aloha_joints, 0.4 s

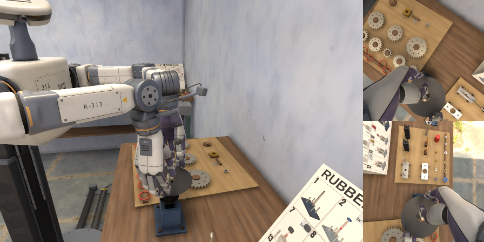R joints 105 53 -102 102 93 -82 159, 572 -227 197, 32 58 -75, -17 -75 -64, 33, tips 23 57 117, 21 101 126, 6 109 125, -13 107 121, -28 102 103. L joints 93 -4 -86 65 87 -85 158, 585 -169 196, 9 -70 -71, -10 -71 69, 31, tips 24 -58 116, 21 -100 126, 5 -107 125, -13 -107 121, -28 -102 103. Torso joints 683. Base. Camera 640 -706 526, -8 93 -36, 100 9 0
[1.619, -0.066, -1.509, 1.130, 1.512, -1.475, 2.753, 0.32, 0.024, -0.058, 0.116, 0.021, -0.100, 0.126, 0.005, -0.107, 0.125, -0.013, -0.107, 0.121, -0.028, -0.102, 0.103, 1.836, 0.917, -1.784, 1.784, 1.614, -1.425, 2.767, 0.34, 0.023, 0.057, 0.117, 0.021, 0.101, 0.126, 0.006, 0.109, 0.125, -0.013, 0.107, 0.121, -0.028, 0.102, 0.103, 0.683, 0.000, 0.000, 0.000]

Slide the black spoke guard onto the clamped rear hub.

[1.598, -0.064, -1.509, 1.132, 1.506, -1.453, 2.755, 0.30, 0.024, -0.057, 0.116, 0.021, -0.103, 0.125, 0.004, -0.103, 0.126, -0.013, -0.104, 0.122, -0.028, -0.102, 0.103, 1.822, 0.912, -1.788, 1.784, 1.604, -1.412, 2.773, 0.31, 0.023, 0.057, 0.117, 0.021, 0.103, 0.125, 0.005, 0.103, 0.126, -0.012, 0.102, 0.122, -0.028, 0.102, 0.103, 0.683, 0.000, 0.000, 0.000]
